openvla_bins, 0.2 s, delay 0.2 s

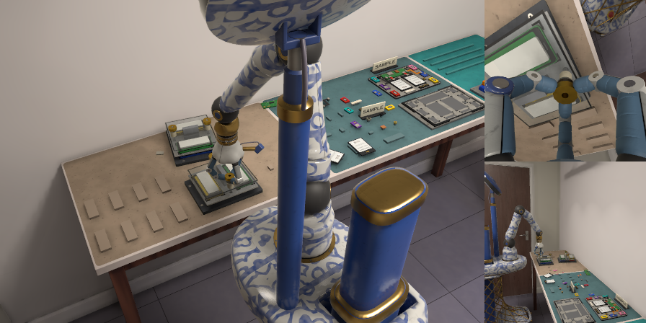R -37 53 1430, 3 77 64, -50 57 -65, 24, tips 0 -20 131, 17 10 132, -18 10 132. Base. Camera 1046, -4 -76 -64

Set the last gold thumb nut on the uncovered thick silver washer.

128 128 129 128 128 128 15 128 128 128 128 128 128 128 128 128 128 128 128
